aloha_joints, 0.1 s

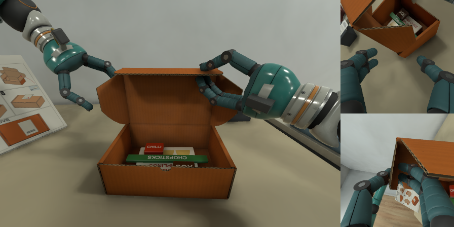R joints 23 45 -30 122 -21 -7 -124, 492 -74 231, 72 68 15, 21 0 -98, 6, tips 0 -14 146, 12 10 146, -12 8 146. L joints 93 63 -90 72 146 -67 -37, 542 174 179, -11 -67 -74, -69 58 -43, 76, tips 0 47 145, 12 -46 147, -12 -46 146. Torso joints 469. Base. Head 0 24. Camera 200 0 274, 91 0 -41, 0 -100 0
[1.622, 1.103, -1.566, 1.260, 2.545, -1.168, -0.639, 0.60, 0.000, 0.047, 0.145, 0.012, -0.046, 0.147, -0.012, -0.046, 0.146, 0.410, 0.779, -0.528, 2.124, -0.359, -0.130, -2.170, 0.05, 0.000, -0.014, 0.146, 0.012, 0.010, 0.146, -0.012, 0.008, 0.146, 0.469, 0.000, 0.000, 0.000, 0.001, 0.418]

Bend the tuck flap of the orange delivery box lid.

[1.619, 1.101, -1.567, 1.258, 2.545, -1.168, -0.641, 0.60, 0.000, 0.048, 0.146, 0.012, -0.046, 0.147, -0.012, -0.047, 0.147, 0.489, 1.025, -0.583, 2.299, -0.069, -0.353, -2.062, 0.28, 0.000, -0.033, 0.144, 0.012, 0.029, 0.146, -0.012, 0.028, 0.146, 0.470, 0.000, 0.000, 0.000, 0.001, 0.419]
